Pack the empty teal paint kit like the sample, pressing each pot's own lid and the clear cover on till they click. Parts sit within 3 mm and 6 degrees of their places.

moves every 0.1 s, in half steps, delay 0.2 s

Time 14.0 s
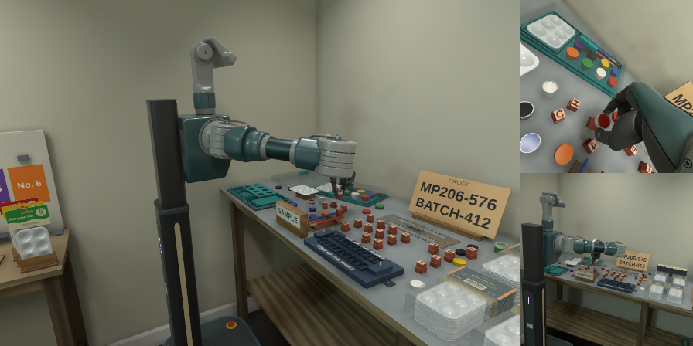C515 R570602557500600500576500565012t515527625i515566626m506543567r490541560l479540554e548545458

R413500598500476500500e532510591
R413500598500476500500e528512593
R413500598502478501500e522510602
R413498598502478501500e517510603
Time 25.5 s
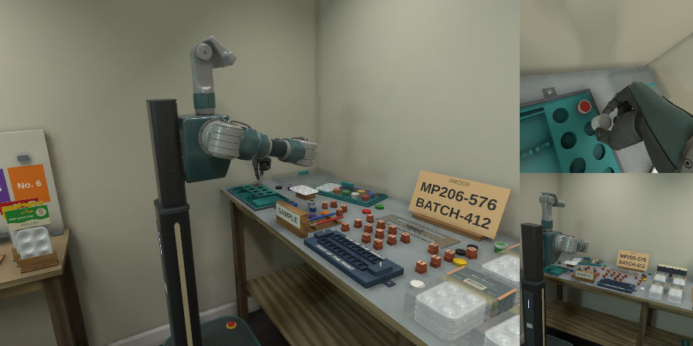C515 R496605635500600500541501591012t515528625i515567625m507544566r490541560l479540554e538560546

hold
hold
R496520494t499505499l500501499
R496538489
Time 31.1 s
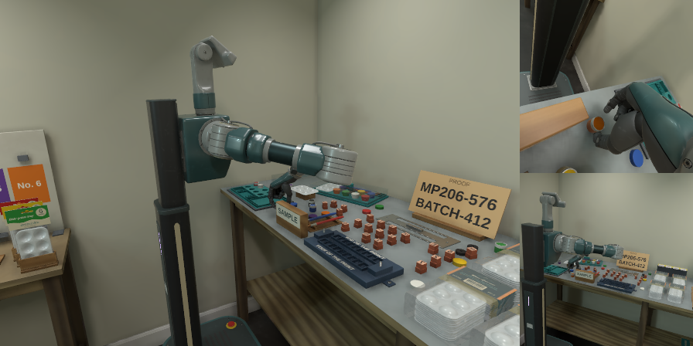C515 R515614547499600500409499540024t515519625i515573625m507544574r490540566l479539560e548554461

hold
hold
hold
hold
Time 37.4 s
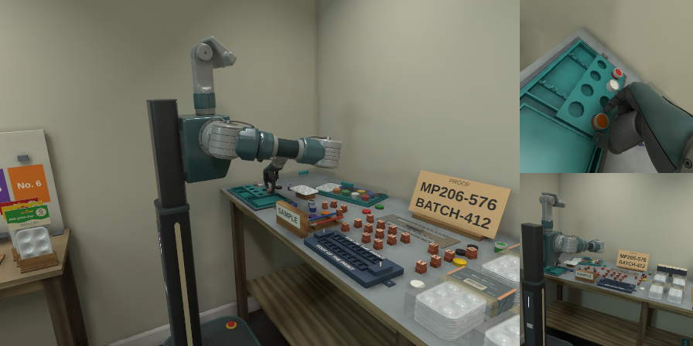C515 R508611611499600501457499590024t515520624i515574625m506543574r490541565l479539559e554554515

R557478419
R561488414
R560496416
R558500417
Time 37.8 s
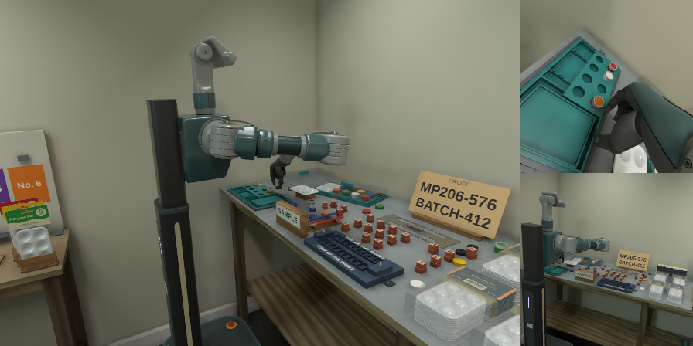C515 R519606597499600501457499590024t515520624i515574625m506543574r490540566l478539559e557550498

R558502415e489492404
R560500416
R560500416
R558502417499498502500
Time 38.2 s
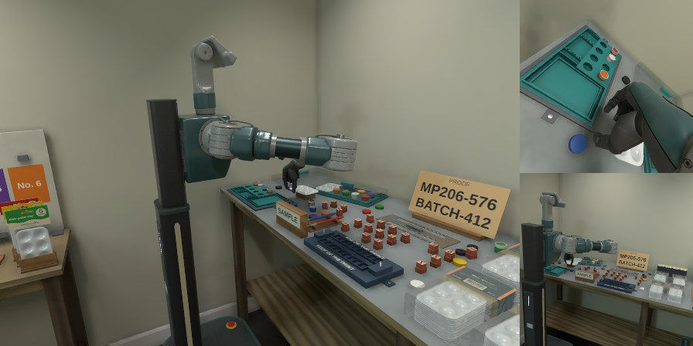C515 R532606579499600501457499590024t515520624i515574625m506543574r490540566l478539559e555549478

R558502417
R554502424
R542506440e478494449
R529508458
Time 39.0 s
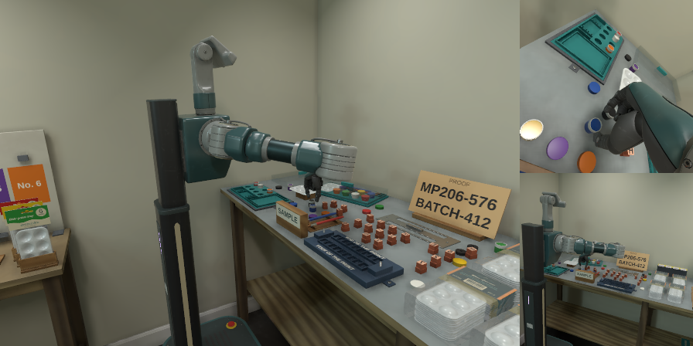C515 R549608557499600501456499590024t515520624i515574625m506543574r490540566l478539559e547548457

R498520504499500497500
R499542506
R499548506
R498536504
R499518502
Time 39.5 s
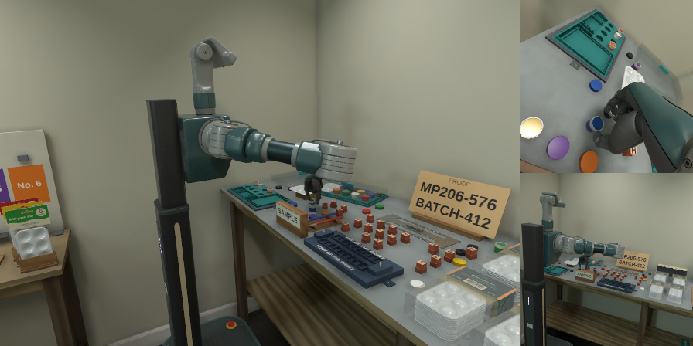C515 R549613557500600500456500590024t515520624i515574625m506543574r490540566l478539559e548551458

hold
hold
hold
Rt500506500i500495500
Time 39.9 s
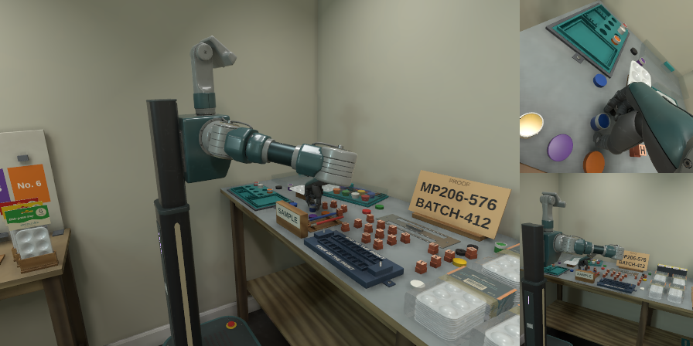C515 R549617558500600500456499590024t515520624i515574625m506543574r490540566l478539559e547552459

Rt500511500i500489500
Rt500504499i500497499m500500499
Rt500506499i500494499m500500497r500500498l501500498
Rr500500497
Ri500496500m500500497r500500497l501500497
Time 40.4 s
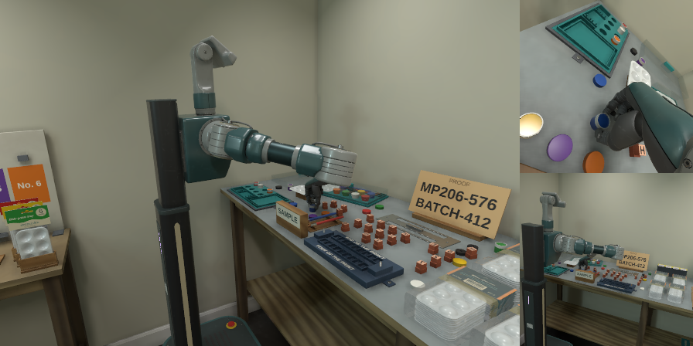C515 R549617558500600500456499590014t515527624i515568625m506543573r490540565l479539559e547552459

R495486502m500500497r500500497
R494462504r500501498l500501498
R481444522t501505499i501495499
R459440549e519476534
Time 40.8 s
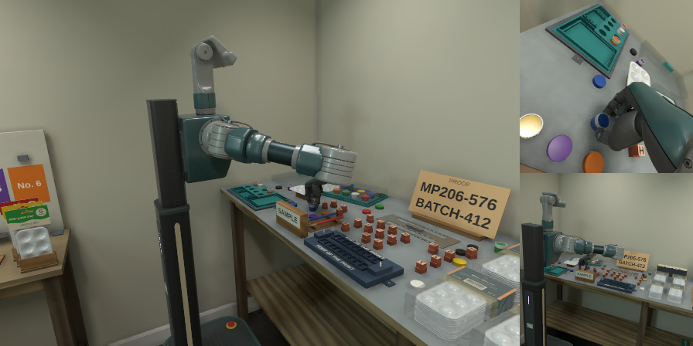C515 R549614558500600500456499590013t515528624i515567625m507543569r490540562l479539556e548551458

R436454578e531476561
R424472594
R419488601
R416498602
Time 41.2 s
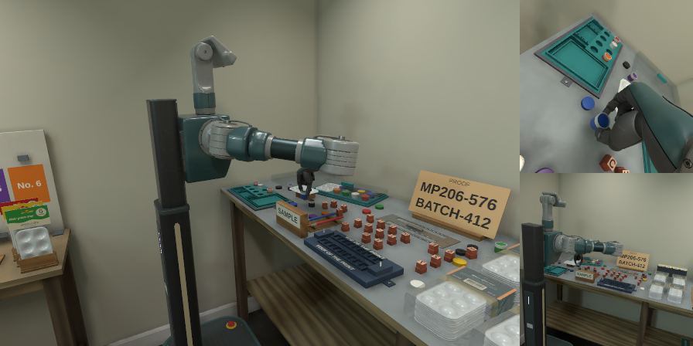C515 R538604571500600500456500590012t515528624i515567625m507543569r490541561l479540555e553547470

R416500602501502498500
R416500602e513502617
R419498601i500495499m500501499r499501499l500500499e505498620
R419500601t500506499i500494499m500501498e495502622
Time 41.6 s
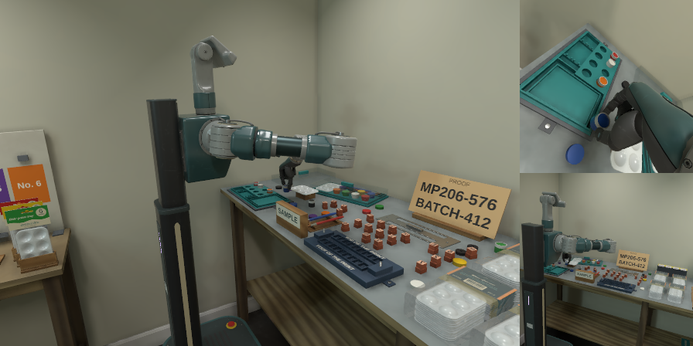C515 R521604592500600500456500590012t515528624i515567625m507543569r490541561l479540555e557548493

R416500602r500501498e484504626
R416500602
R416500602m500500499
R417500600
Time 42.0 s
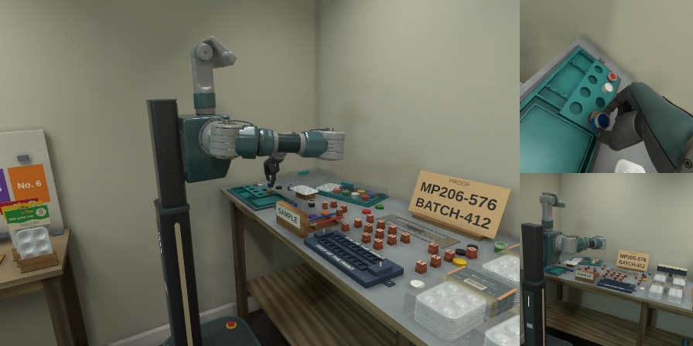C515 R504604612500600500456500590013t515528624i515566626m507544567r490542559l478540554e554548519

R420502597
R425504593e443530597
R434506577e445534578
R452506555
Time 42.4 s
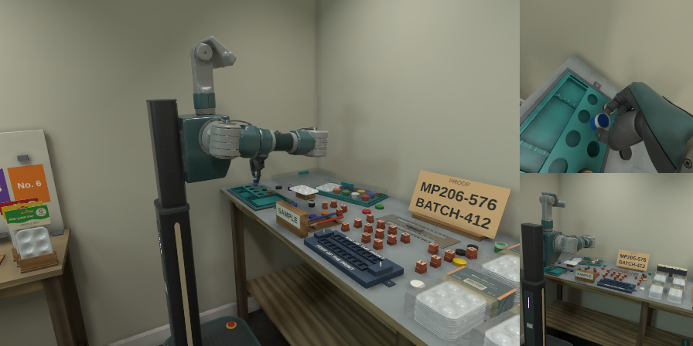C515 R488604632500600500456500590013t515528624i515566626m507544566r490542559l479540554e543551541

R474506532
R489504513
hold
hold
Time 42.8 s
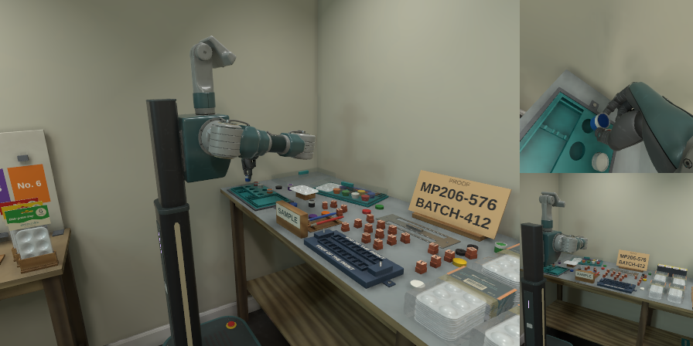C515 R481606640500600500456500590012t515528624i515566626m507544566r490542559l479540554e537555549

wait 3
R499500497
hold
hold
R499498497
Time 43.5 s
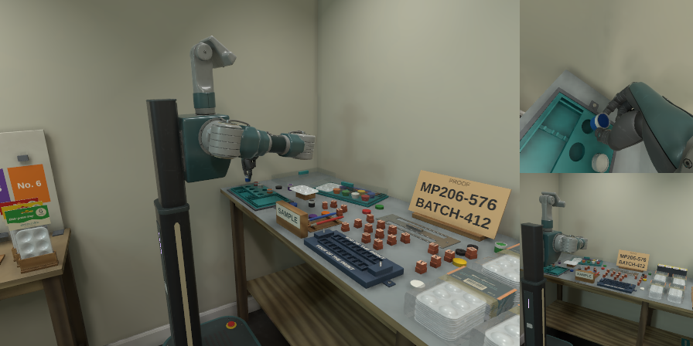C515 R481606640500600500456500590012t515528624i515566626m507544566r490542559l479540554e537555549

hold
R499502497
R498518495
R497536492500498500500e497534492
R499538493e493546492
R499530497e493542492
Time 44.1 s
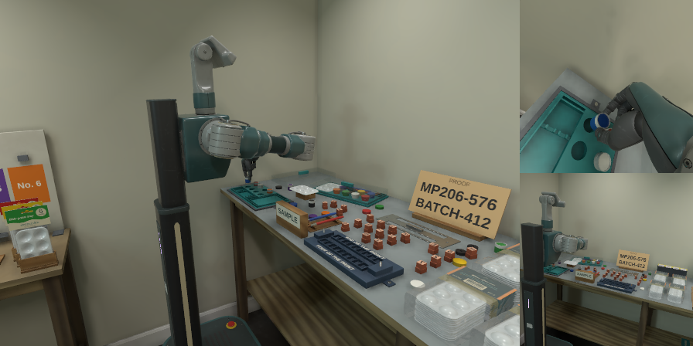C515 R481609639500600500456500590012t515528624i515566626m507544566r490542559l479540554e537557548

R498522499
R496522498
R499516497t499505499i501493498l500501499
hold
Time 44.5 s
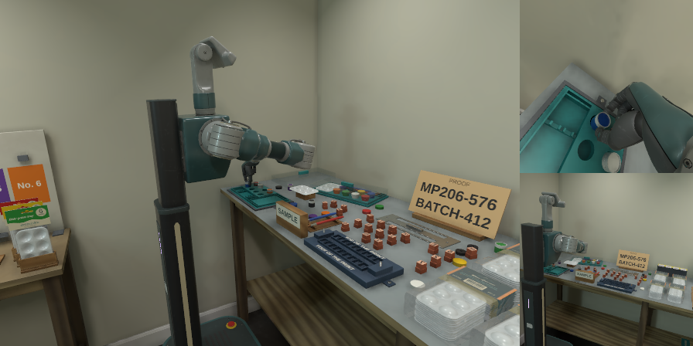C515 R481614639500600501456499590012t515529624i515567626m507544566r490542559l479540554e536563547

hold
hold
Rt500502500i501494499
Rt500501500i500498500
Rt500499500i500501500
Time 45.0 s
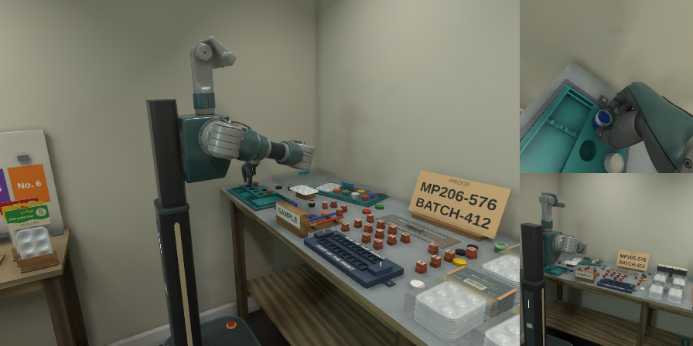C515 R481615639500600501456499590011t514530624i515568625m507544566r490542559l478541553e536564547

Rt500499500i500501500
Rt500498500i500501500
Rt500497500i500502500
Rt500493500i500505500m500500501r500500501l500500501
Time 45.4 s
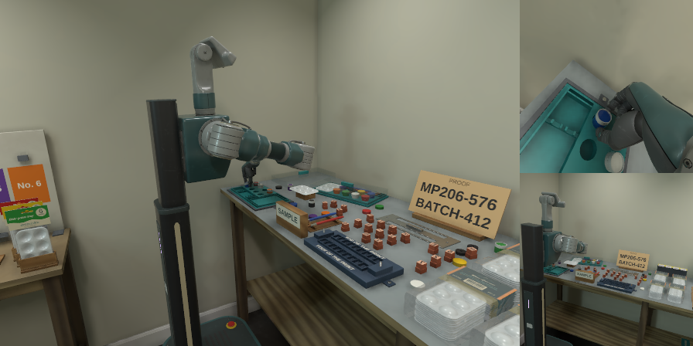C515 R481615639500600500456500590014t514528624i515570626m507544566r490542559l478541553e536564547

Rt501493500m500499504r500500502l501498503
Ri501502500m500500506r500501503l500499504
Rm500500505r500500503l500499504
R499496497i500499500m500500503l501499502
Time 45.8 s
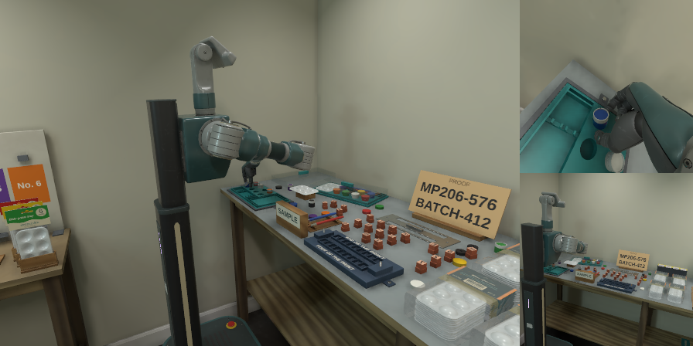C515 R481615639500600500456500590023t514521624i515575626m507543569r490542561l479540555e536564547

R501474494m500500502r500500502l501500502
R507452481r500500502
R526450446l500500501
R546464409r500499501
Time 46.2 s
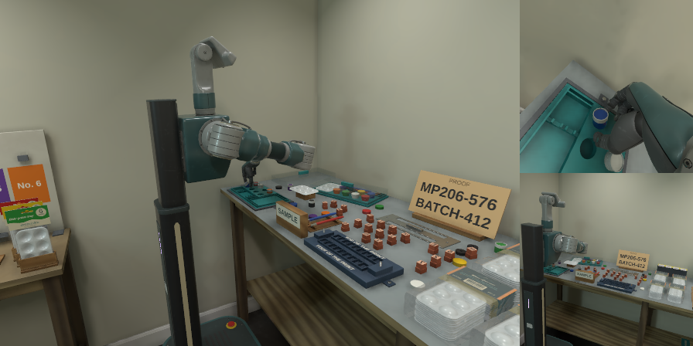C515 R481612638500600501456499590024t515520624i515574626m507544573r490542564l479539559e537562546

R558480384
R557490376e555492380
R558498375r500499501e547492369
R558500375e537490362
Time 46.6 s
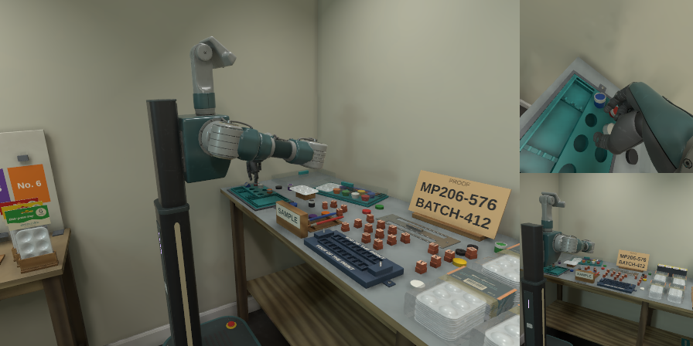C515 R491606620500600501456499590024t515520624i515574626m507544574r490541565l479539559e549560526

R560502376e526490357
R560500376e514488351
R560500376e500482352
R557500376
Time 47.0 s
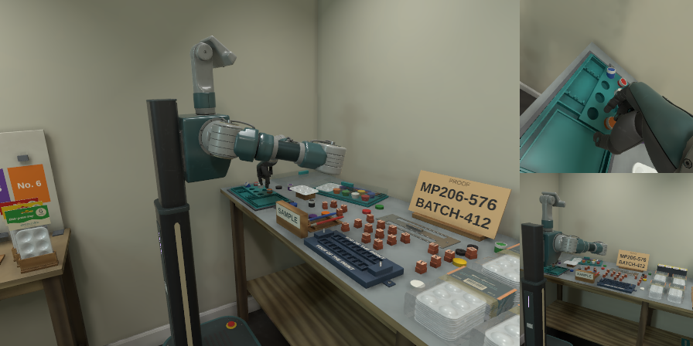C515 R504605594500600501456499590024t515520624i515574626m507544574r490540566l479539559e555557497

R557502376
R557500376
R559500377
R558500379499500502500
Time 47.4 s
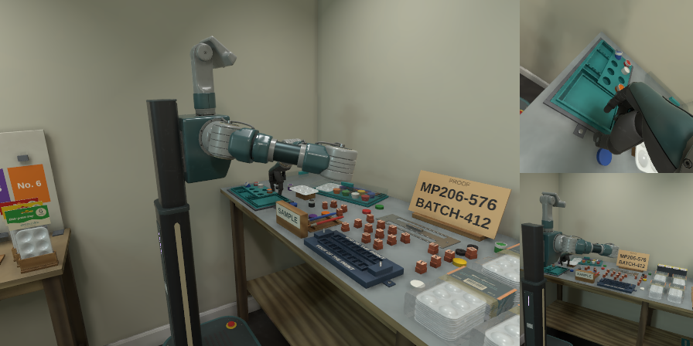C515 R517605569500600501456499590024t515520624i515574626m507544574r490540566l479539559e550554466

R555502385
R551504394
R540506417
R528506442
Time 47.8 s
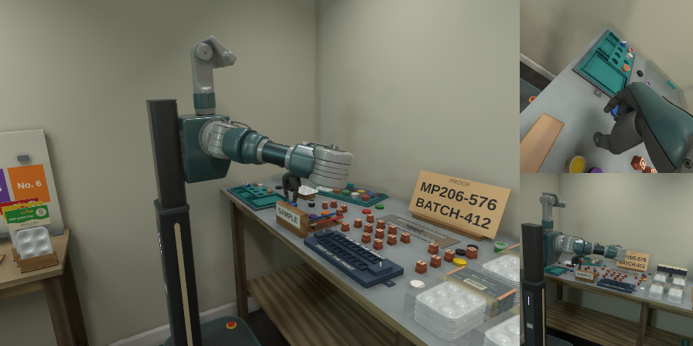C515 R529606545499600501456498590024t515520624i515574626m507544574r490540566l479539559e536549441

R512506470
hold
hold
hold
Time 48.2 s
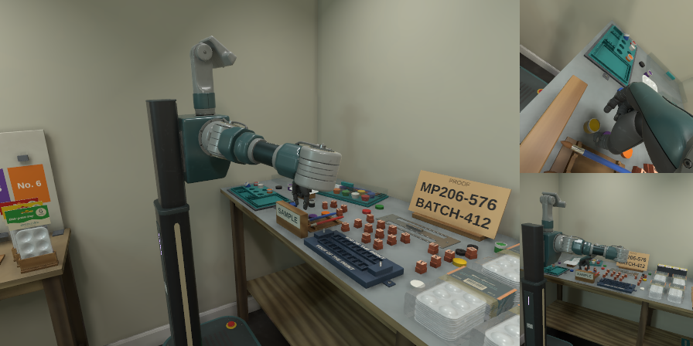C515 R534607534500600501456499590024t515520624i515574626m507544574r490540566l479539559e531547435

hold
hold
R496498505
hold
hold
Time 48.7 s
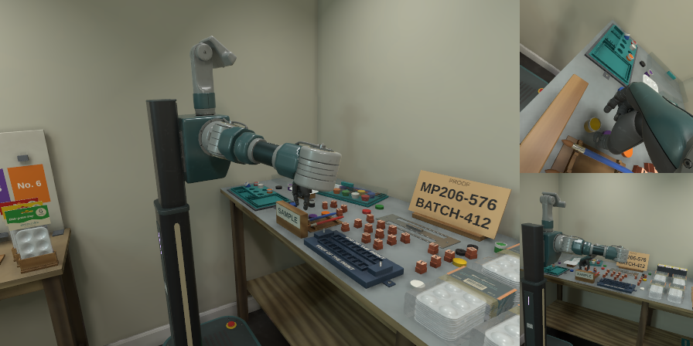C515 R534607534500600501456499590024t515520624i515574626m507544574r490540566l479539559e531547435

hold
R499524502e504500506
R501546503
R501550503
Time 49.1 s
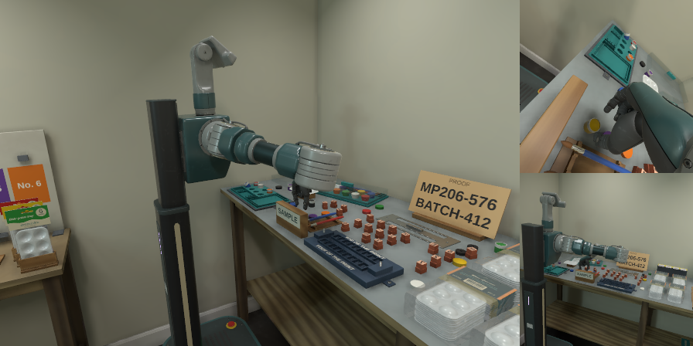C515 R534607535500600501456499590024t515520624i515574626m507544574r490540566l479539559e532547436

R499538502
R497522501
R497508501498498499500
R497500501
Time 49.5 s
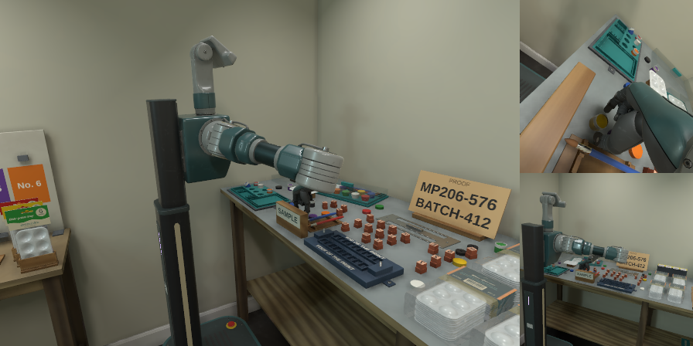C515 R535616535499600501456499590024t515520624i515574626m507544574r490540566l479539559e532549437

R497498501500500500500
hold
hold
Rt500502500i500495500
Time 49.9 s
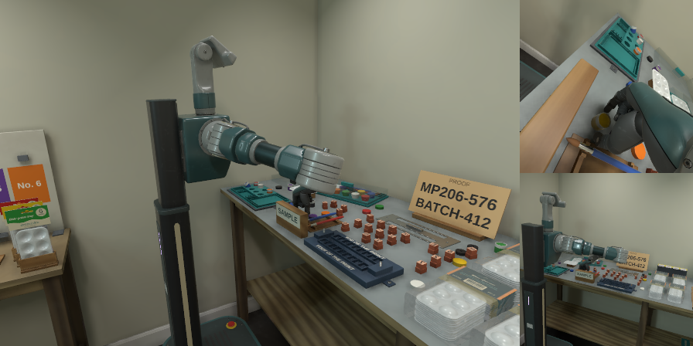C515 R535617535499600500456499590024t515520624i515574626m507544574r490540566l479539559e533550437

Rt500508500i500493500
Rt500510500i500493499
Rt500504500i500493499
Rt500499500i500498500
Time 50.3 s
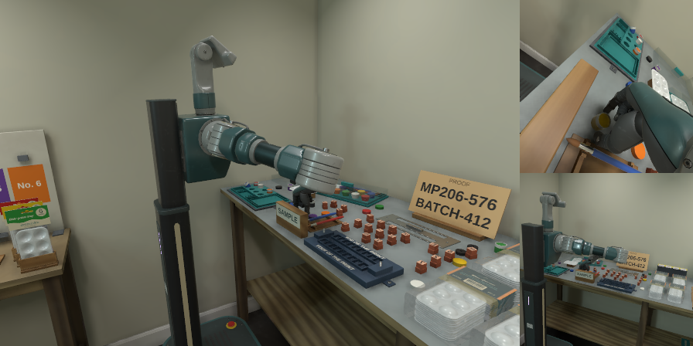C515 R535617535499600500456499590016t515525624i515569626m507544574r490540566l479539559e533550437

Rt500503499i501495499m500500499r500500499l500500499
R496496503t501506499i501494499m500500497r500500497l500500497
R496476505t501507499
R493452510500502500500m500500497r500500497l501501497
